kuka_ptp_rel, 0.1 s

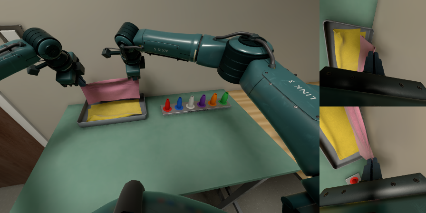R joints 99 6 -93 64 -107 76 -29, 636 3 170, 50 1 -86, 86 0 50, 2. L joints 90 40 -79 85 68 -78 -46, 629 220 167, 51 -1 -86, 86 0 51, 2. Torso joints 332. Base. Head -10 41. Camera 112 -14 447, 74 -13 -66, -18 -98 0

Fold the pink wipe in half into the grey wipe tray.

R: PTP_REL {A1 -0.98, A2 -1.03, A3 -0.61, A4 -2.28, A5 -1.30, A6 -2.06, A7 -0.36}
R: GRIP(2.2)
L: PTP_REL {A1 -1.05, A2 -0.53, A3 -0.08, A4 -1.65, A5 -1.24, A6 2.39, A7 -0.53}
L: GRIP(0.0)
